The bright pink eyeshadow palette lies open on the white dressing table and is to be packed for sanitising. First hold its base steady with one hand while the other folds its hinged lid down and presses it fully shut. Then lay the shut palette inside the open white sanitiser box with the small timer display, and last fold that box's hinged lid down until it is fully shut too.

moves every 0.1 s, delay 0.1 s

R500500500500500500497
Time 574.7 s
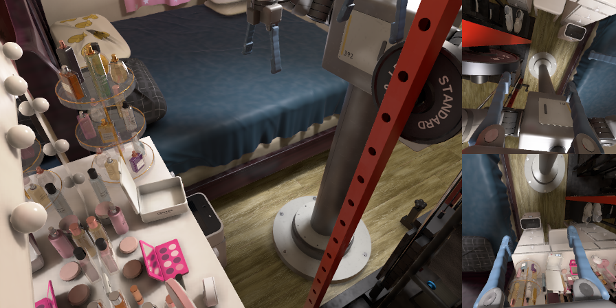C544 R521617467500600500556500417124e492575542 L574575422500600500444500583124e628542367

R499504497498500498500 L497498505498500500500
R496510492494500495494 L493496513494500500500
R493516487491501492500 L486493527488500500500
R492519484489502490496 L481491540483499501500
R492520483488503488500 L477491550481499502500
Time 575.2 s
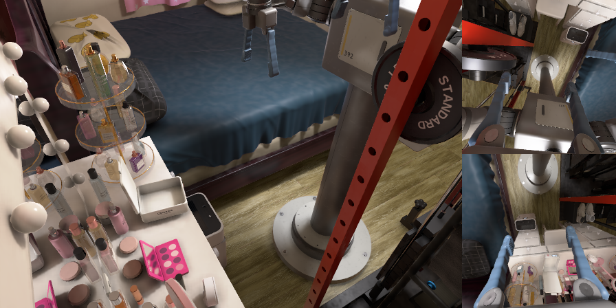C544 R520622463508599491555488417115e490583545 L570573430500599488444510582124e622534377

R492520482488503487497 L475494555481499503500
R492520483488505486500 L472500557485499504500
R492519482488506486497 L469505557489500506500
R492519482487507486500 L466509555495501507500e461499550
R492519482487507485497 L463512554499503508500e460508540
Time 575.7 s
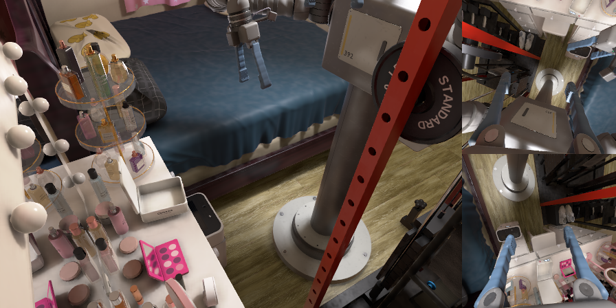C544 R516631455527592472543462418109e490600551 L557573455495594466442524577124e605524407

R492520482488509484500 L461516552503504509500
R492520482488510483497 L461520551506506510500
R492519482489511482500 L463524551507508512500
R491519482489511482497 L465526551507509513500
R492518482489512482500 L467529552506511515500
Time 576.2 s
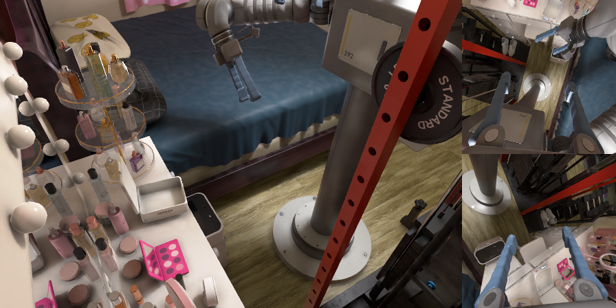C544 R513639447544576452518440422100e492616557 L541582477478594473446512583124e589531419

R492519482489513481497 L469531552505513516500e469526517
R491519482490515481500 L470533552505515517500e470529514
R490519482491515480497 L470533552507516517500e471531512
R490518482491516480500 L469533551508517517500e472533508
R491518482491516480497 L468533550510517516500e472536505
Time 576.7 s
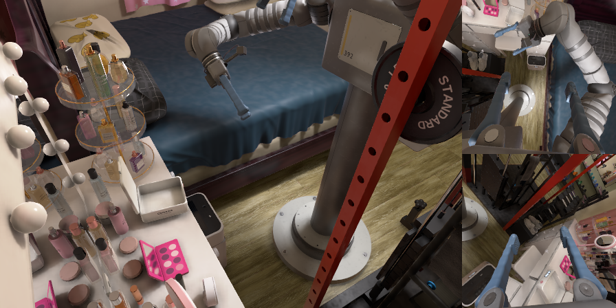C544 R509647439551553432482429432094e498632562 L527597500451586487464494593124e576543427

R490519483492517481500 L466534548511517515500e472541502
R490519483492517481497 L465535546512517513500e472545499
R489519482492518480500 L466536542512517511500e474548497
R489519482492519480497 L468536538511516509500e477549495
R489519482493519480500 L471535533510514507500e480548495
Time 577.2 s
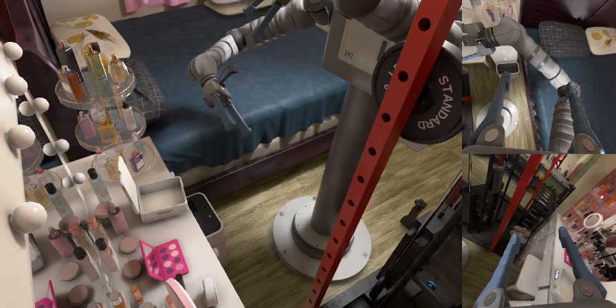C544 R504656431543529414445434450085e507647564 L512613520436576514491475596124e564562428

R489518483493519481497 L474532529510513506500
R488518483494520481500e529535499 L476531527510512505500
R488519483494521481497e530535498 L477531526510512505500
R489520483494521482500 L478533525510512505500
R488520484494521483497 L479533525510512506500
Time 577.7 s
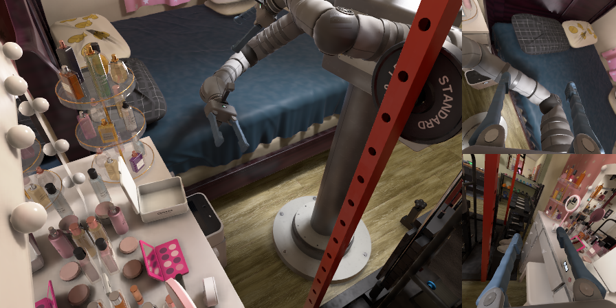C544 R499664424521510403416451477079e519662563 L501627533435567536511462592124e558582427

R488519484494521483500 L480533525510512507500
R488519484495521484497 L480533526511513507500
R488520484495522485500 L478532525513513508500
R488521483495522486497 L476531524515514508500
R489520483495522486500 L471528520519513510500
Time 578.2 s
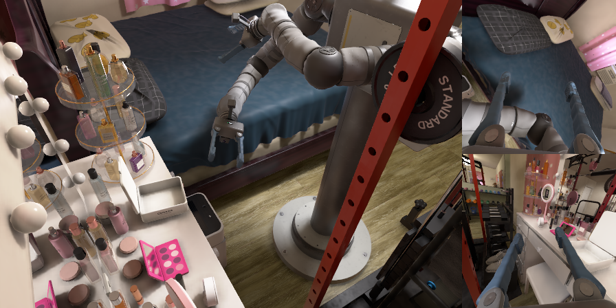C544 R494673416490501401404473510070e529672560 L492641545438552558533449580124e557605427

R488519484495522487497 L466524513522512511500
R485521487496523489500 L462518500526509511500
R485523488497523490497 L462510487528506510500e520565495
R487523486497522491500 L463499473530503508500e518550492
R487522486497522492500 L465487462532502507500e513530490
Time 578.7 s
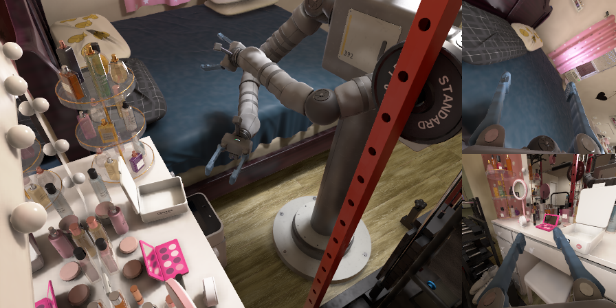C544 R488682409458499409410492542064e525671551 L476647545442516580551431551124e563633426

R488520486497521493500 L471473454532502506500e506511486
R489518488498520494500 L478462451532504505500e502499485
R492513491499515496500 L486454451529507505500e499492486
R496508496500508498497 L493450453527510505500
L499449454524513505500
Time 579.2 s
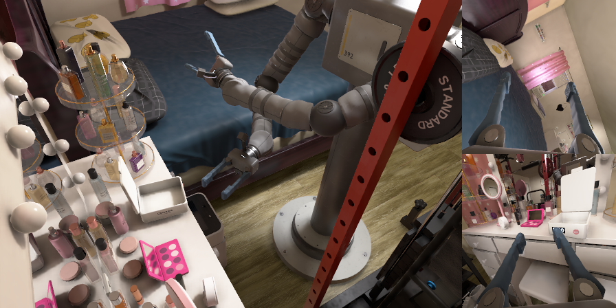C544 R484689405436500423423500564064e537680537 L467631525448474582559420512124e564633419

L504450454523515504500
L507452452522516503500
L509456449521517502500
L510460446521518501500
L512463444520519500500
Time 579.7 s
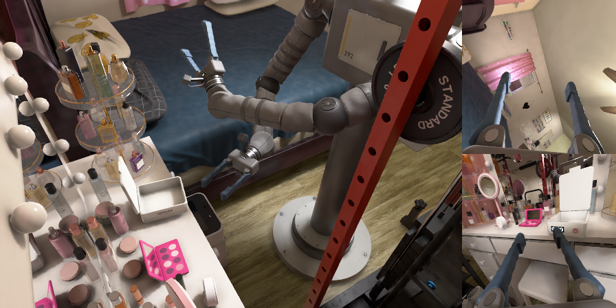C544 R484689405436500423423500564062e537680537 L470610503469446578559425471124e563629416

L513468443520519500500
L514471443520518499500
L514477450518516499500
L512483459514513499500
L508490474510509500500
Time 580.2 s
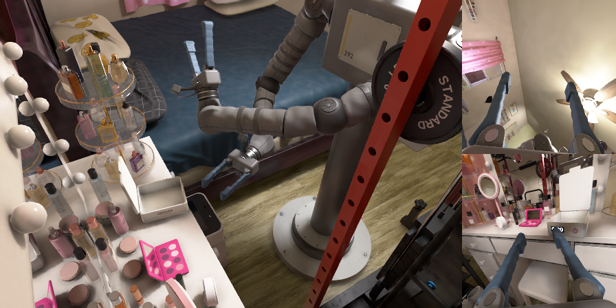C544 R484689405436500423423500564061e537680537 L475598479487427567546436439124e563629417

L504495487
hold
hold
hold
L500499499
L502495491504503499500
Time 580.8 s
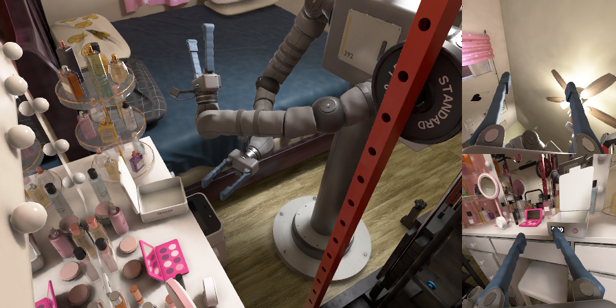C544 R484689405436500423423500564061e537680537 L476597476490423563544439434124e563630419

L505490479508506498500
L509486464514511497500
L513483450519515498500
L516483441522518498500
L517485437523519499500
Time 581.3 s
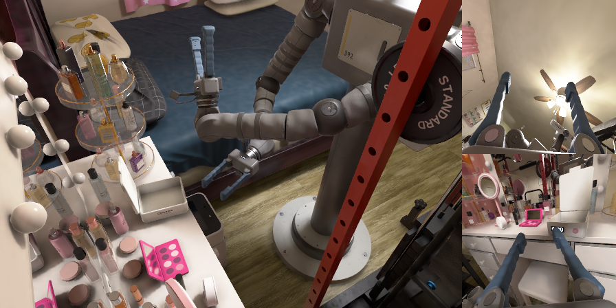C544 R484689405436500423423500564061e537680537 L480592462495413550531451418124e564632418

L517488433524520500500
L515490432524520501500
L513492432526521501500
L511493431527521502500
L508497430529521503500
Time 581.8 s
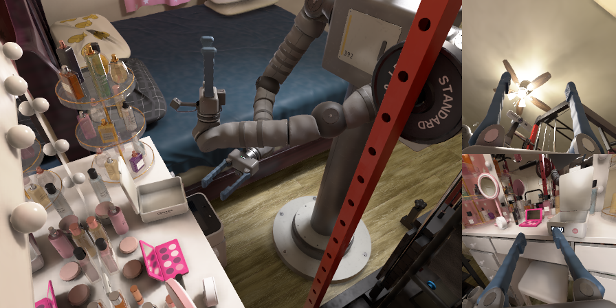C544 R484689405436500423423500564061e537680537 L486587433505401516503484401124e565635420

L505501430530520503500
L502507431531520504500
L501511432531520505500
L497517435532519505500
L494522436532519504500
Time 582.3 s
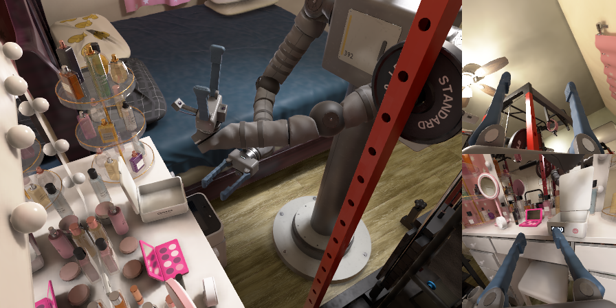C544 R484689405436500423423500564061e537680537 L488588403508405470472527408124e565636423

L491527439533518503500
L488532442533518502500
L486536447533517502500
L486540452532517501500
L486544456532517501500
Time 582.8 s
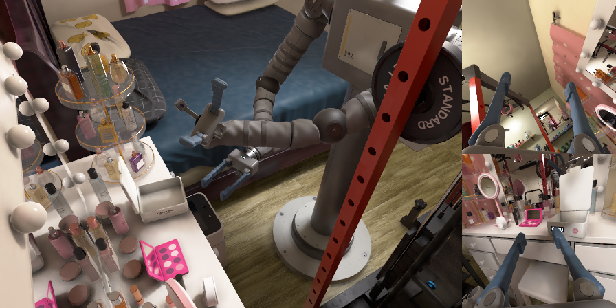C544 R484689405436500423423500564061e537680537 L484602376498432427449563442124e569644421

L488547459533517501500
L489549463533516502500
L490550467533516502500
L490551469533515501500
L490551472533515501500
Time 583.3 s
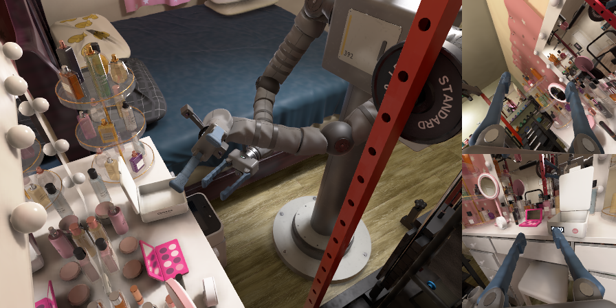C544 R484689405436500423423500564061e537680537 L479623359478474406439579493124e576654419

L489552476533514501500
L489553480534513501500
L488554485534513501500
L487554490534513501500e504503496
L487556495534513501500
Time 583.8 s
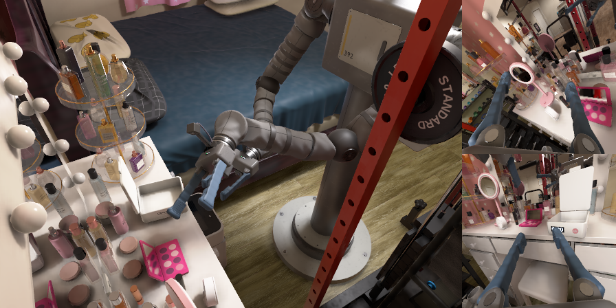C544 R484689405436500423423500564061e537680537 L474646350458522412441567545124e580658419

L488558499534513502500
L489560506534512503500
L490561511534512503500
L491559516534511503500
L492553518533510504500
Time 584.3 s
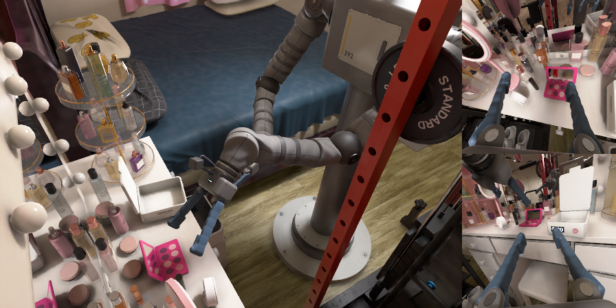C544 R484689405436500423423500564061e537680537 L469673351443559443451531582124e581659417

L494541518527507504500
L496529515520505503500
L498515510511503502500
L499506504
hold
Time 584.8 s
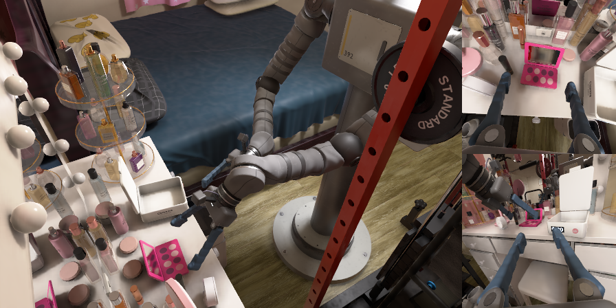C544 R484689405436500423423500564061e537680537 L466687357435570470458500591124e581658415

hold
L500500500
L499501500500500499490
L495506499
L490512497
L486517495
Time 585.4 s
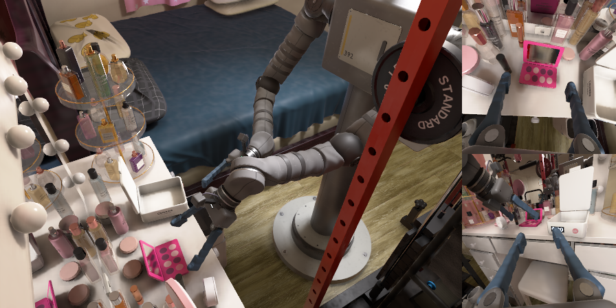C544 R484689405436500423423500564061e537680537 L465689357436571471459500591124e580657414

L485519494
L489516495
L493512497
L497507499
hold
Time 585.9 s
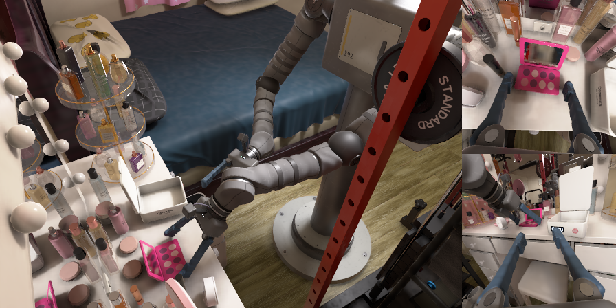C544 R484689405436500423423500564061e537680537 L460696355436571470459500591114e577652410

L500501500
L500500500500500500483
hold
hold
hold
